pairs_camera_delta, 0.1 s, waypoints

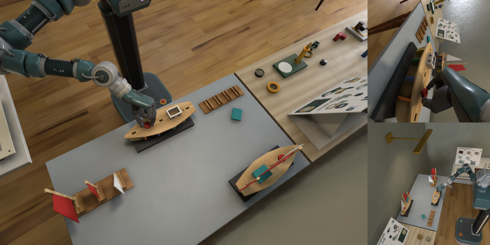R -134 3 786, 8 91 41, 98 -13 11, 10, tips 15 29 125, 15 64 126, 7 44 67, -10 41 60, -21 40 54. Base. Camera 825, 6 -44 -89

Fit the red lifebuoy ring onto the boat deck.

position x=+0 y=+3 z=+5 grip=-10 thumb thumb_x=+0 thumb_y=+6 thumb_z=-1 index index_x=+1 index_y=-6 index_z=-1 middle middle_x=+0 middle_y=+0 middle_z=-1 ring ring_x=-1 ring_y=+1 ring_z=-1 little little_x=+0 little_y=+1 little_z=-1 | base forward=+0 left=+0 turn_left=+0.1
